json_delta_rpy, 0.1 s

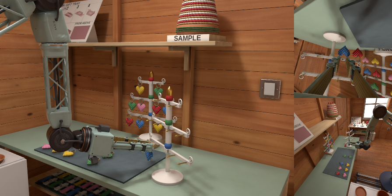R 925 -124 130, 86 -45 -25, 46 89 0, 26. Base. Camera 81 -736 510, 80 57 -17, 58 -81 1

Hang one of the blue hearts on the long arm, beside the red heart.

{"arm": {"position": {"x": 6.2, "y": -3.5, "z": 0.3}, "rotation": {"roll": 0.1, "pitch": 0.5, "yaw": 0.2}, "grip": 0.06}}
